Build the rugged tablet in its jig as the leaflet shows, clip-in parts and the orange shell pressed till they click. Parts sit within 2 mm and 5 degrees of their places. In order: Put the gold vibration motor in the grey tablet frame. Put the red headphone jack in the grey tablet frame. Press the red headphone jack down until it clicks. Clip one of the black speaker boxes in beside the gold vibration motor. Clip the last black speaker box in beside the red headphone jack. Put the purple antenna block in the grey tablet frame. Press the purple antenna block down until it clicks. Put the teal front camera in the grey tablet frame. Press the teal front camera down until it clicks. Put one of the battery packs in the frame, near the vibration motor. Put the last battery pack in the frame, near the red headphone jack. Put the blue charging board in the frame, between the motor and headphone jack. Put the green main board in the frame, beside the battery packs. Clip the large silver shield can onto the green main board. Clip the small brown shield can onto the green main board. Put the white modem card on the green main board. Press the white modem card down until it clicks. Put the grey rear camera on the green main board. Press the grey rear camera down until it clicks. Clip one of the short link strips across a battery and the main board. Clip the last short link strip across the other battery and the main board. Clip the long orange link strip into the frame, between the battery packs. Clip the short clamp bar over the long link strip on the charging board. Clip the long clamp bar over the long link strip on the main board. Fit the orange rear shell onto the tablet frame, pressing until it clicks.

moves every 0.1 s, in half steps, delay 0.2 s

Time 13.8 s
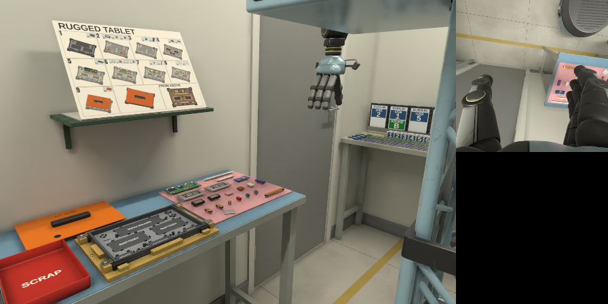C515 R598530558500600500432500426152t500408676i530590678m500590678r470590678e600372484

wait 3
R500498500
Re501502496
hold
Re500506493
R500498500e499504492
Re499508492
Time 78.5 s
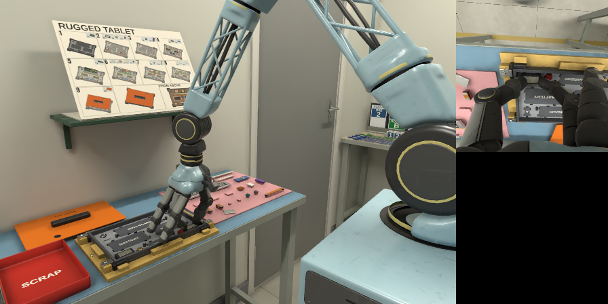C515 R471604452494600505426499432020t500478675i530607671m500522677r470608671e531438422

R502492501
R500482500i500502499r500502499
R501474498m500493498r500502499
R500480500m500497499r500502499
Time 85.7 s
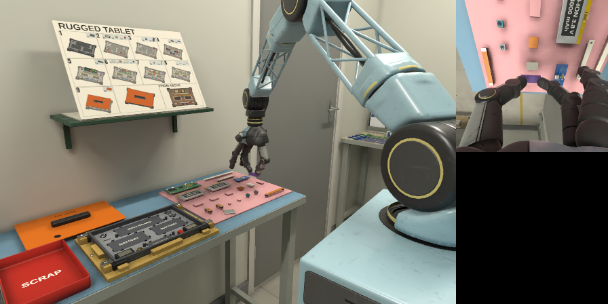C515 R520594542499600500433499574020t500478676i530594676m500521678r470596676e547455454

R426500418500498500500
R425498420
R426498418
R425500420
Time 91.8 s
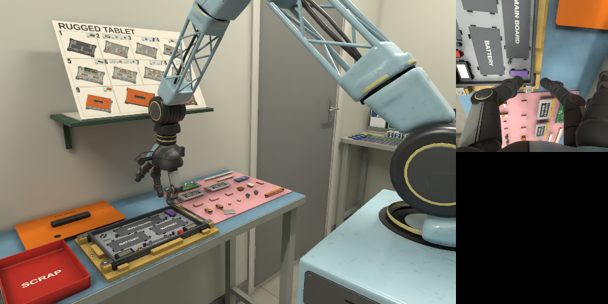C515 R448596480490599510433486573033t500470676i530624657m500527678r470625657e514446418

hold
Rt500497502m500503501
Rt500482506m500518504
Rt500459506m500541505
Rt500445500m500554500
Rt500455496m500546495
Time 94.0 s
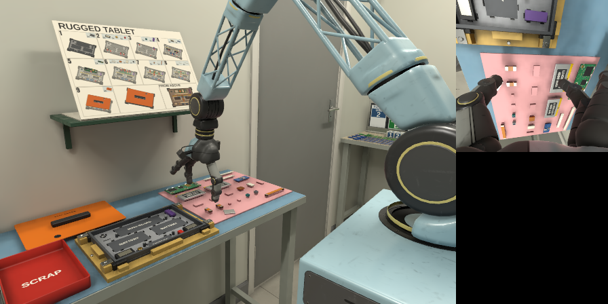C515 R478594495491599512432485572112t500428676i530624657m500563678r470625657e531440425

R594502544t500509500m500488498
R594504544t500509500m500488493
R588506543503500500500t500509500m500489488
R577510537t500509500m500489485
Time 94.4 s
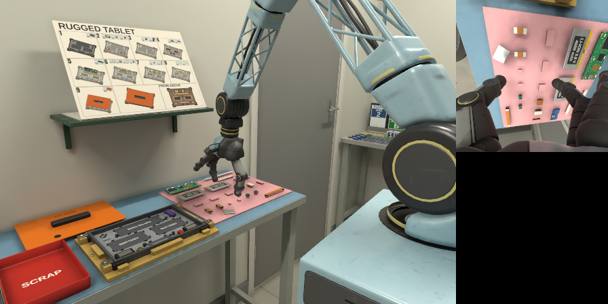C515 R498594504491599515432483571090t500437676i530624657m500549678r470625657e541438430

R558514529t500509500m500490489
R541520519t500509497m500490494
R524518512t500510491m500490498
Rt500511486m500490499
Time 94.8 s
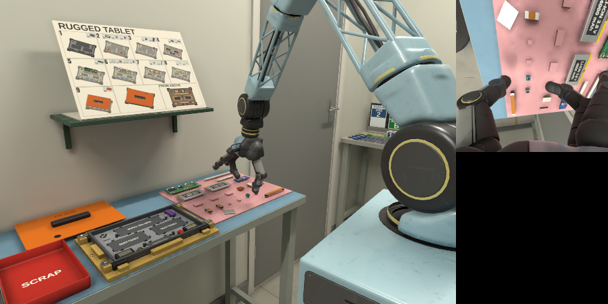C515 R515597513491598516432482571062t500448676i530624657m500533661r470625657e551439437

Rt500511485m500490500
Rt500510489m500495500
Rt500509494m500495500
Rt500507499
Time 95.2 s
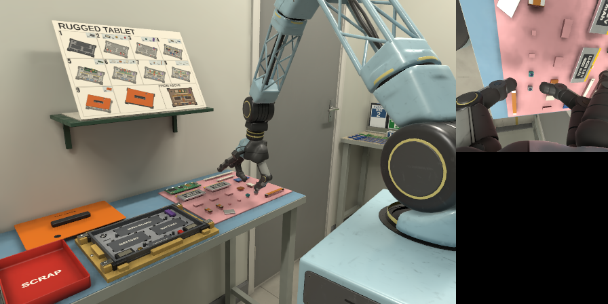C515 R517599514491598516432482571035t500462661i530624657m500521660r470625657e551439438

Rt500506500
Rt500505501
Rt500507500
hold
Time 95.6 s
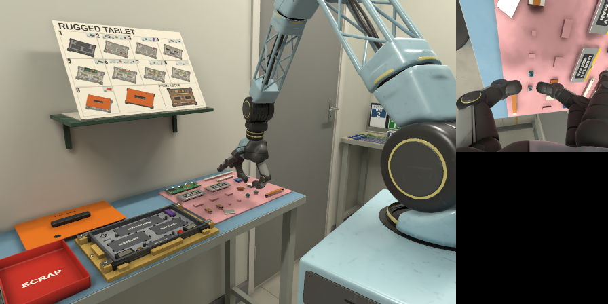C515 R517599514491598516432482571025t500470658i530624657m500518660r470625657e551439438

Rt500505500
Rt500505500
Rt500500499m500499500
Rt500502498i500497502m500494497r500497503
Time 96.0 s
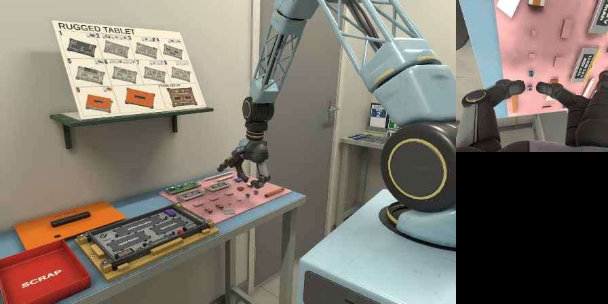C515 R517599514491598516432482571018t500476658i530624657m500518660r470625657e551439438

Rt500502500i500501500m500501500r500501500
Rt500502500i500500501m500498499r500500501
R500508500t500502501i500502498m500503502r500501499
R499516502m500502501
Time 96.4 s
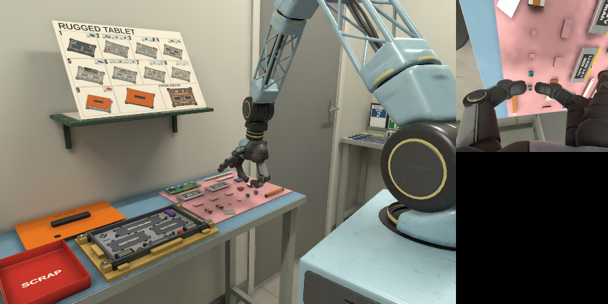C515 R517599514491598516432482571013t500478657i530623658m500515659r470624658e551439438

R498528503r500501499
R498534503501502498500i500505496r500504496
R497536505i500505496
R497532505
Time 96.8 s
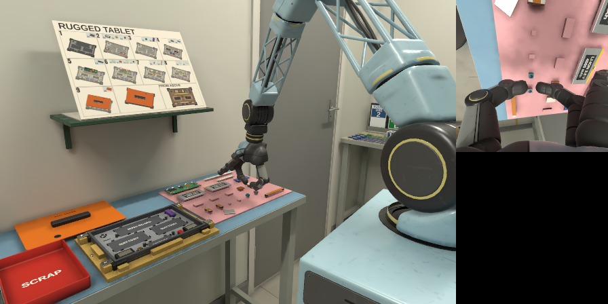C515 R517603514491598516432483571014t500480658i530620661m500517660r470622660e549442441

R498526503
R498520503r500502498
hold
R500504500r500504496
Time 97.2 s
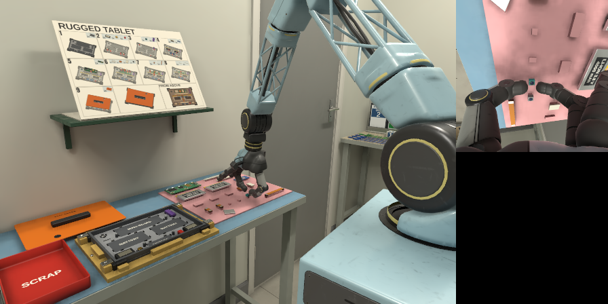C515 R516609515492598516433483572014t500480658i530625657m500518660r470622659e547445444

hold
R500500500
Rt500501500m500499500r500503497
Rt500504500m500496500
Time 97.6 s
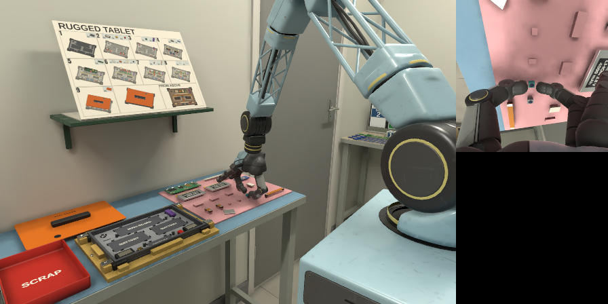C515 R516610516492598517433483572014t500480658i530625657m500518660r470622660e547446445

Rt500505500m500495500
Rt500505500m500495500
Rt500504500m500495500
Rt500504500m500495500
Rt500500499i500499501m500497498
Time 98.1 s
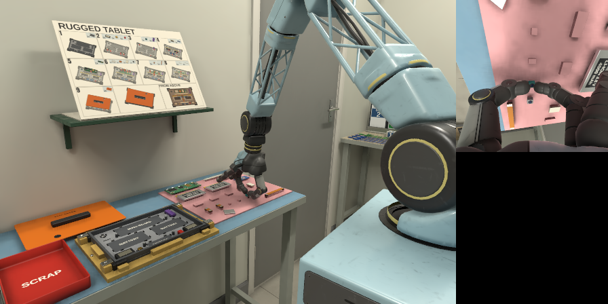C515 R516610516492598517433483572005t500485658i530625657m500513661r470620661e547446445

Rt500502498i500497503m500494496r500501499
Rt500503496i500492506m500492494r500497503
Rt500504497i500491507r500493505
R500496500t500505497i500492506m500492496r500493506
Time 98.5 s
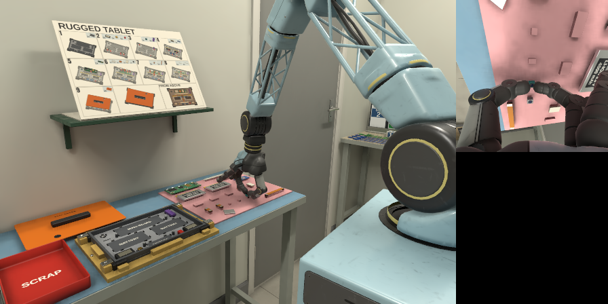C515 R516610516492598517432483572004t500485658i530623658m500512660r470619662e547446445

R498486499i500492506r500493505
R497472498i500492505r500492505
R485460490500496500500i500492505r500492505
R469454478498492499500i500492505r500493504e489474460
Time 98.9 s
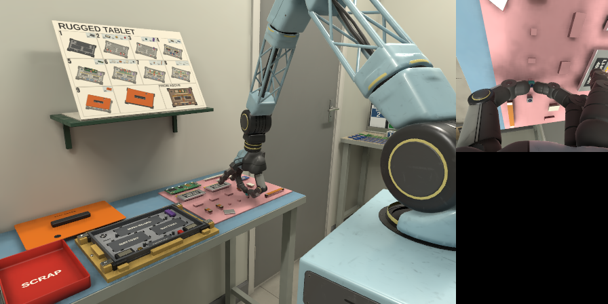C515 R516608515492598517433483572004t500484658i530612667m500512660r470611668e547446444

R446460462498484499500i500492505r500493504
R428472449498478496500i500492505
R418484442498472496500i500493503r500495502
R412494440497468498500
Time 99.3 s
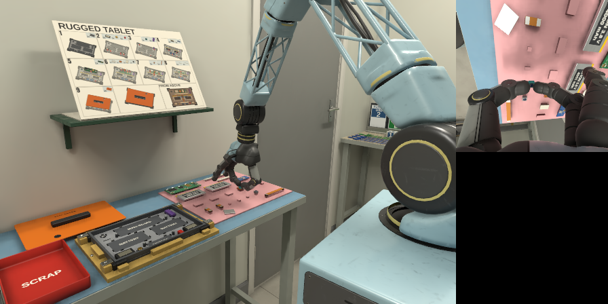C515 R507600509491598515427483566004t500484658i530603673m500512660r470602673e546441437

R414498439497464498500i500497501r500497501
R415500440497462498500i500497501r500496502
R412500437497460498500
R414500439496458499500
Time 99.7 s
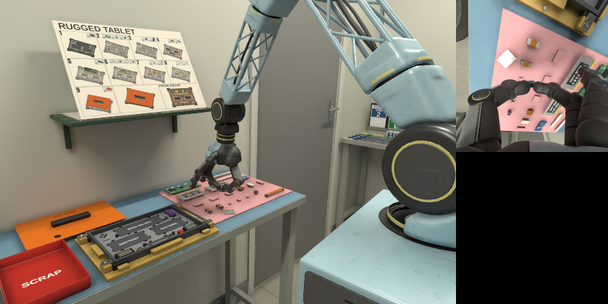C515 R490599497491599511413486546005t500484658i530596675m500512660r470598675e539439432

R415500440497456500500
R415500440497456500500
R414500439497456500500
R412500440497454500500
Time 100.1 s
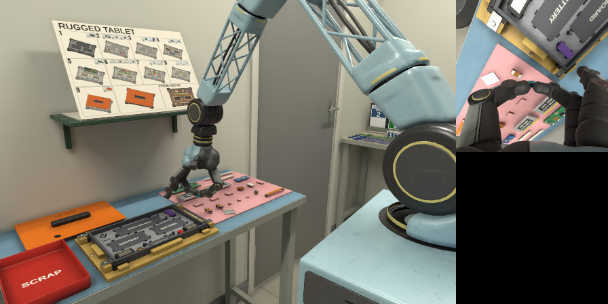C515 R472599484489599506402488517005t500484658i530594676m500512660r470594677e534441430

R414500441498454503500
R412500440498456503500
R415500440498456503500
R414500439499458504500
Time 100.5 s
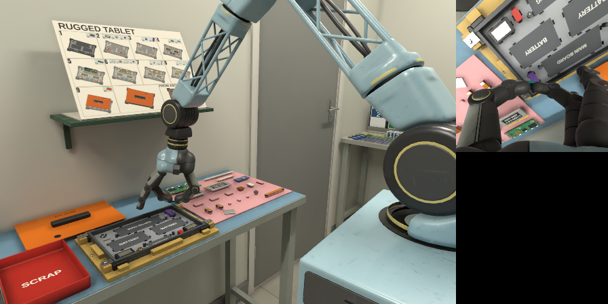C515 R451599469487599500403488481005t500484658i530594676m500512660r470594677e528445430

R414502439499460504500
R414500439499462504500
R415502440498466506500
R417504441498468506500
